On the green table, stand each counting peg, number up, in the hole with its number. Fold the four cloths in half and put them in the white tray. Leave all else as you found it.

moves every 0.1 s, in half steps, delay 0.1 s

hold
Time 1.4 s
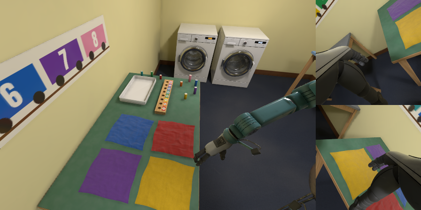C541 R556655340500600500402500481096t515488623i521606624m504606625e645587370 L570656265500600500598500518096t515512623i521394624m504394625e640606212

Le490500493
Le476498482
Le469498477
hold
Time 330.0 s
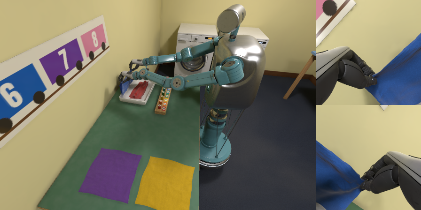C541 R442667563445582514421443521000t515538625i522550626m505550626e559634563 L430667515444582514579558480000t515464625i520450625m503451626e534635460

R499524498e495494496 L498524497499500498500e496490505
R504526500500500500500e499498503 L504528500e499500503
R510524501499500498500e506508513 L511526498499500498500
R517524496498500497500e512518516 L516522495499500498500
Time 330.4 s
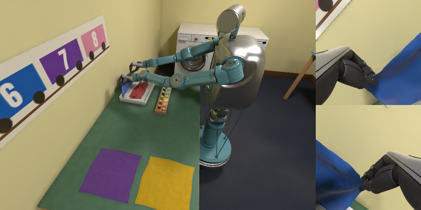C541 R442672563444582515421442520000t515538625i522550626m505550626e559633562 L430672515445582514580557480000t515464625i520450625m503451626e533633461

R520522494500500496500 L520522494500500496500
R520520494500500496500 L518520495500500496500
R520522494500500496500 L520522494500500496500
R520520494497500495500 L521520496500500496500
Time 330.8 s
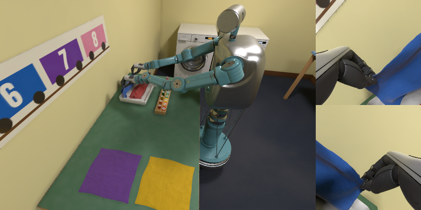C541 R446677562446583514419445520000t515538625i522550626m505550626e562637566 L433677514447584513581555480000t515464625i520450625m503451626e535638457

R520518494 L520520494500500496500
R521518496500500496500 L520518494498500497500
R521518496500500496500 L523518495498500497500
R521520496500500496500 L523518495500500496500
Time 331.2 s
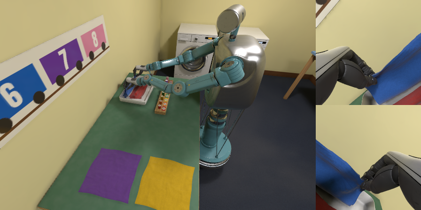C541 R450681561449585513418447521000t515538625i522550626m505550626e565641569 L438681513449585513583552479000t515464625i520450625m503451626e536643453

R522518493500500496500 L523518495498500494500
R522516493498500494500 L522516493498500494500
R523514495498500494500 L522514493498500494500
R525514494497500492500 L523514495498500494500
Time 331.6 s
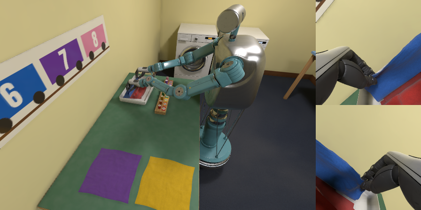C541 R455685560452587512416451521000t515538625i522550626m505550626e568645571 L443685512453587512585549479000t515464625i520450625m503451626e538647450

R525514494497500492500 L525514494497500492500
R523514495498500494500 L525514494497500492500
R525514494497500492500 L525512494497500492500
R525510494497500492500 L525512494499500491500
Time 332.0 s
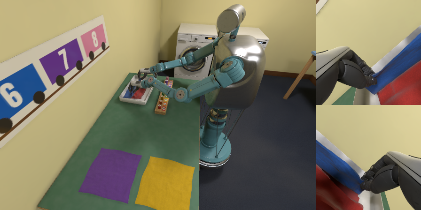C541 R461688559457589511413455522000t515538625i522550626m505550626e571648574 L448688510457590510587544478000t515464625i520450625m503451626e540650446

R525510494497500492500e511504517 L525512494499500491500e504506481
R525510494499500491500 L525508494498500494500e503506482
R522508493498500494500 L523508495498500494500
R520508494498500494500 L520508494498500494500
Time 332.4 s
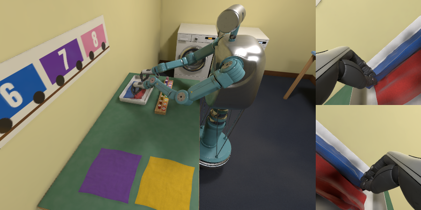C541 R467691557463592510411461522000t515538625i522550626m505550626e574650577 L455690509463592509590539478000t515464625i520450625m503451626e542652442

R514504496 L514504496
R508502497e506508498 L508502497499500498500
R504502500499500498500e505508497 L504502500499500498500
hold
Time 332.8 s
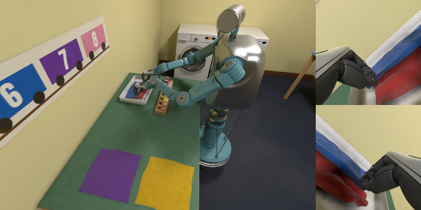C541 R470692556465593509410464523000t515538625i522550626m505550626e576651577 L458692508465593508590536477000t515464625i520450625m503451626e542653441

hold
hold
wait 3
R500498500 L500498500
Rt501509496i499496498m500501498 L500496500t501490496i501505498m501500498
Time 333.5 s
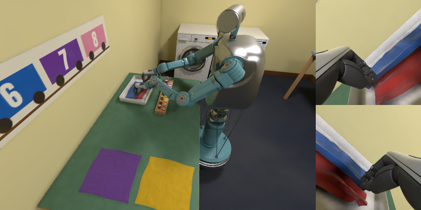C541 R470692556465593509410464523000t515538625i522550626m505550626e576651577 L458692508465593508591536477000t515464625i520450625m503451626e542653441

R503494501t500494499i500512501m499512500 L502494499t500505499i501489502m501486500
R503492501t500482499i500523500m499525501 L502494499t500516499i501478501m501480500
R503492498t501479500i499522500m500521500 L503492498t500518499i500473500m500477500
R503490498t500485500i500516499m500514499 L503490498t500514500i500481498m500486499
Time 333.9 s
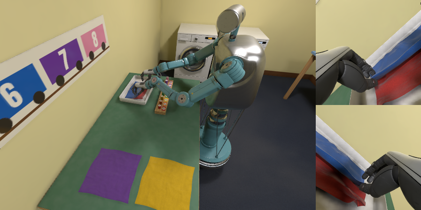C541 R470690556465593509410464523022t515529624i522565626m504567626e576651578 L458690508465593508591536477021t515472625i521438628m504435626e542653440

R504490500i500506499 L502490499t500506500i500491498m500493499
R503492501i500502500m500502500 L502492499500502500500
R501496502502500499500
R500496500 L502496499
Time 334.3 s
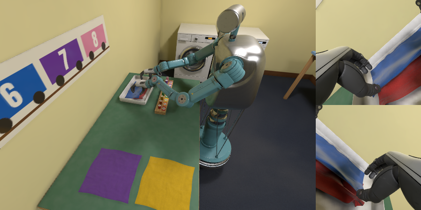C541 R471689556465593509410464523042t515518624i521575625m504575625e576651579 L459688508465593509590536477042t515482624i521425625m504425625e542653439

R502494499 L502494499
R502490499t500497500i500503500m500503500 L500492500t500502500i500498500m500497500
R502484499t500492501i500509500m500508500 L500486500t500508500i500492500m500492500
R502478499t500487501i500514500m500513500 L503476501t500513500i500487500m500487500
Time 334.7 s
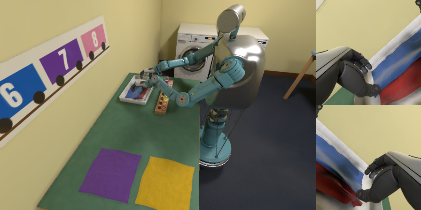C541 R471687556465593509409464523045t515517624i521577626m504577625e576651579 L459687508465593509590536477044t515483625i521424625m504423625e542653439

R502472499t500483500i500516500m500516500 L503470501t500517500i500483500m500484500
R502468499t500482500i500515500m500518500 L502468499t500518500i500483500m500482500
R503472498498500497500t500482498i500514499m500518500 L502472496500500496500t500517499i500486500m500482500
R504478495498502494500 L503478493498500494500t500512498i500491500
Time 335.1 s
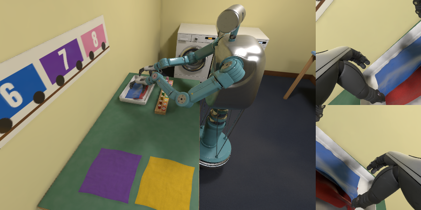C541 R472680556466594509409465523090t515494625i521598626m504600626e575649580 L459680507466594509591535477091t515506625i521400625m504400626e540651438

R505486492499502491500i500507499 L503486493496502490500i500494499
R505492490498502489500i500504499 L502492492497502488500m500498500
R505496490495502489500 L500494493498502489500
R506496491495502489500 L503496493498502489500
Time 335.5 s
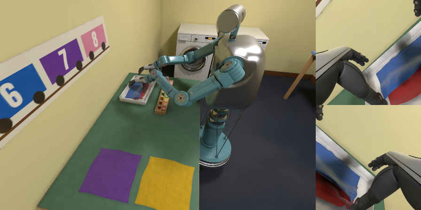C541 R473678554472596508407471524096t515488623i521605624m504606625e574648580 L460678506473596507593528475096t515512623i522395624m504394625e539649437

R505496492497502488500 L503496493497502488500
R505496492497500488500 L502496492495502489500
R504496491498500489500 L500496493495502489500
R505494492498502489500 L503496493497502488500
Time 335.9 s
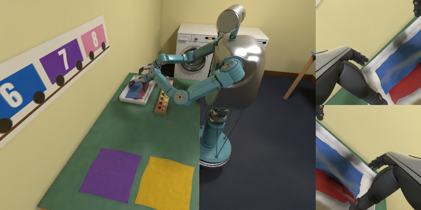C541 R475677552481598505406480526096t515488623i521605624m504606625e571646578 L461677504481598505594520473096t515512623i522395624m504394625e537647437

R505494492497502488500 L503494493498502489500
R505496492495502489500 L502496492498500489500
R505496490496502490500 L502496492496500490500
R506496491498502489500 L503496493495502489500e488482500
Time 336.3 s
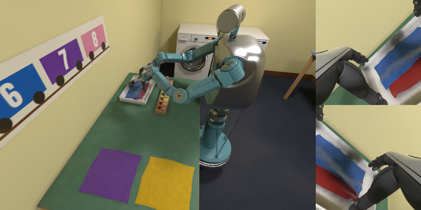C541 R476676550489599503405488528096t515488623i521605624m504606625e569644576 L462676502489599503595512472096t515512623i522395624m504394625e535645437

R505496492498502489500 L501496494498502489500
R503498493497502492500 L500498493499502491500
R502498496498500494500 L500498496498500494500
R502498499500500496500 L501498497498500497500
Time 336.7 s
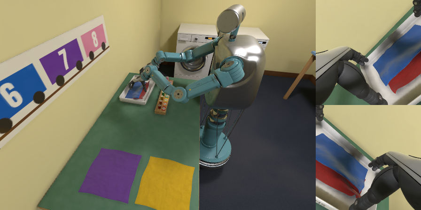C541 R477676548496600502404495529096t515488623i521605624m504606625e567642574 L462676501496600502595504470096t515512623i522395624m504394625e534642437

hold
hold
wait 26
B500501500
B500504500
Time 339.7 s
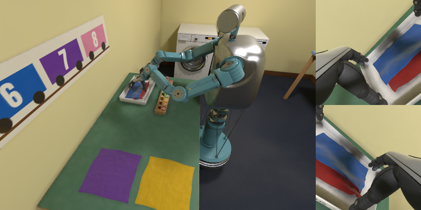C541 R477676548497600502404497529096t515488623i521605624m504606625e567642574 L462676501497600501595503470096t515512623i522395624m504394625e533641438

B500510501
R499500498 L499500498 B500518502
B500525502
B500531503
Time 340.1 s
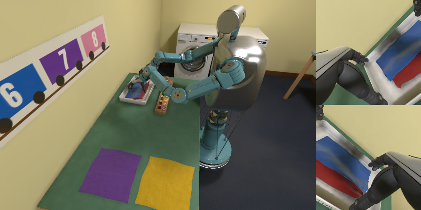C541 R475676541497600502404497529096t515488623i521605624m504606625e564642566 L461676493497600501596503471096t515512623i522395624m504394625e532641430

B500536503
B500542504
B499548504
B499553505
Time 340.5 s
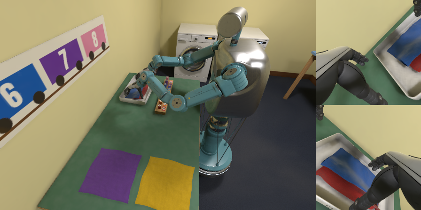C541 R471676524497600501404497528096t515488623i521605624m504606625e561642553 L457675476497600501596503472096t515512623i522395624m504394625e529641417

B500556505
B500560506
B499564506
B499567506
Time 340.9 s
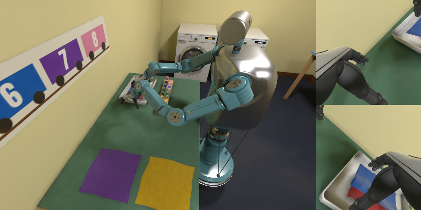C541 R464676496497600501404497526096t515488623i521605624m504606625e554642528 L451676448497600501596503473096t515512623i522395624m504394625e524641391

B500568506
B500569506
B499570506
B499571507
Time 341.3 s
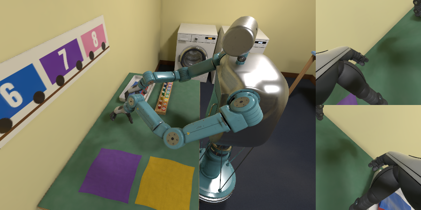C541 R457676463497600501403497524096t515488623i521605624m504606625e546642497 L444676415497600501597503475096t515512623i522395624m504394625e519641359

B499570507
B500568506
B500566506
B500564506
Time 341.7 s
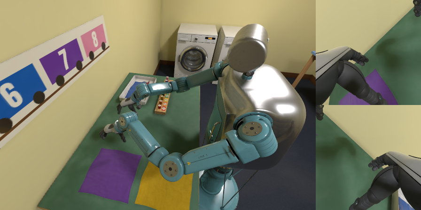C541 R450676429497600502403497522096t515488623i521605624m504606625e538642465 L439676381497600501597503477096t515512623i522395624m504394625e514641327

B499561506
B499557505
B500552504
B500547504
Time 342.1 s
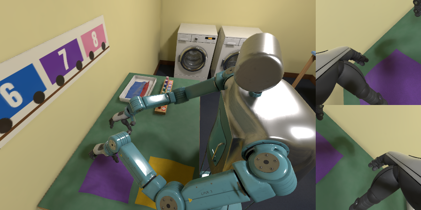C541 R444676397497600502402496520096t515488623i521605624m504606625e531641430 L434675348497600501598503479096t515512623i522395624m504394625e510641292

B500542504
B500536504
B500530503
B500524502
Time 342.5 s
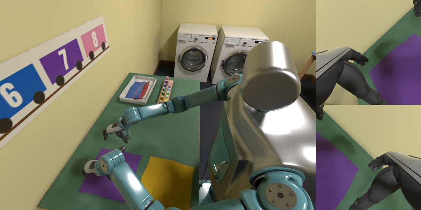C541 R442676380497600502402497519096t515488623i521605624m504606625e528641416 L431676332497600501598503480096t515512623i522395624m504394625e508641278

B500518501
B500511501
hold
hold
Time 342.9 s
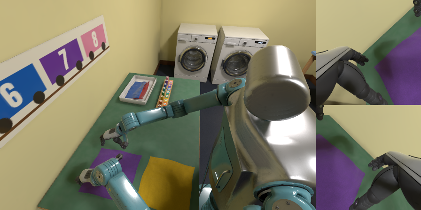C541 R440676373497600502402497519096t515488623i521605624m504606625e527642408 L430676324497600501598503480096t515512623i522395624m504394625e507641269

hold
hold
hold
hold
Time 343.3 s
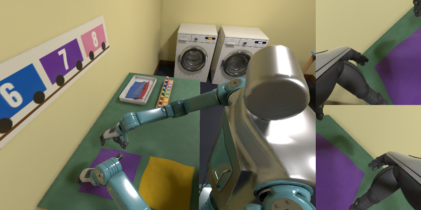C541 R440676373497600501402497519096t515488623i521605624m504606625e527642408 L431676325497600501598503480096t515512623i522395624m504394625e508641269

hold
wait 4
R500504500 L500504500
R501510502 L501510502
R500520504 L500520504
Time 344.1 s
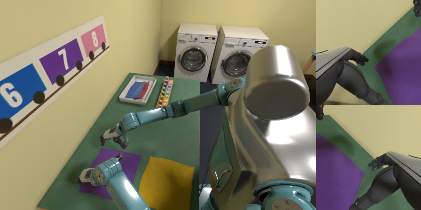C541 R440677373497600501402497519096t515488623i521605624m504606625e527642408 L431676325497600501598503480096t515512623i522395624m504394625e508642269

R499526507 L498528505
R501534506 L499534507
R501538506500502500500 L500536509
R499540507 L500540509
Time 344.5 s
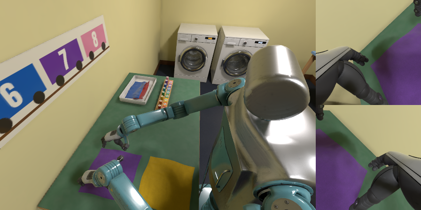C541 R440682375497600501402497519096t515488623i521605624m504606625e528644408 L430682326497600501598503480096t515512623i522395624m504394625e509643271

R499540507 L501540506500502500500
R501540506 L500540504
R502540504498500501500 L500538504
R501536502 L499536503
